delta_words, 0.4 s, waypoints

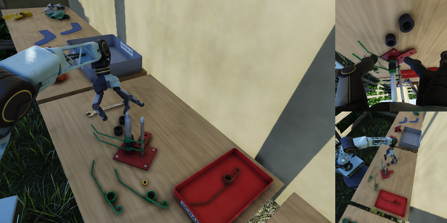R -189 600 686, 28 87 -40, 89 -8 45, 72, tips 0 -49 176, 30 124 157, 0 46 178, -30 124 158. Base. Camera 716, 6 64 77, 100 -9 0

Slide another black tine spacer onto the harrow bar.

R right 2 down 38 away 2 cw 5 open 1t500500500i500500500m500500500r500501499 B500500500
